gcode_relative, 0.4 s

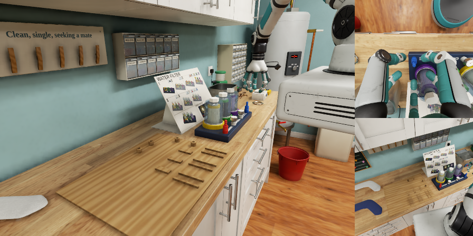R 507 -463 172, 0 0 -100, 68 73 0, 63, tips 0 -41 147, 37 -12 147, 23 31 147, -23 31 147, -37 -12 147. Base. Camera 20 645 416, 66 -68 -33, -72 -69 -3

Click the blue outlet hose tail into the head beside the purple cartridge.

G91 G1 X-53.0 Y63.8 Z32.9 A0.0 B0.0 C0.0 S89.9
M100 (thumb) 0.0 -8.5 0.1
M100 (index) 7.9 -3.0 0.1
M100 (middle) 5.1 7.3 0.1
M100 (ring) -4.8 7.4 0.1
M100 (little) -8.8 -2.9 0.2
